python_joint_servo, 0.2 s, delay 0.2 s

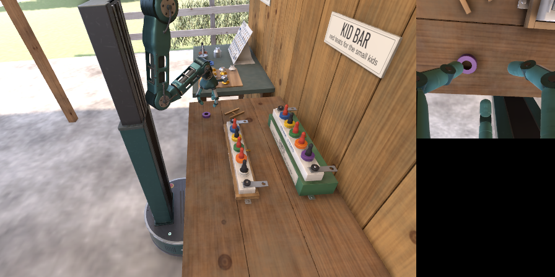R joints -37 -20 132 15 -75 158, 255 162 125, 0 -1 -100, -50 -86 1, 70, tips 0 -43 152, 37 21 153, -37 22 152. Torso joints 840. Base. Camera 155 -908 747, 5 77 -64, 99 -11 -5
arm.servo_j([-0.639, -0.344, 2.298, 0.257, -1.312, 2.753])
arm.gripper.move(0.070)
arm.move_thumb(0.000, -0.043, 0.152)
arm.move_index(0.037, 0.021, 0.153)
arm.move_middle(-0.037, 0.022, 0.152)
torso.move(0.840)
base.move(0.000, 0.000, 0.000)

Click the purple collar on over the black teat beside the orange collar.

arm.servo_j([-0.839, -0.324, 2.045, 0.238, -1.061, 2.777])
arm.move_thumb(0.000, -0.044, 0.152)
arm.move_index(0.038, 0.022, 0.153)
arm.move_middle(-0.037, 0.021, 0.152)
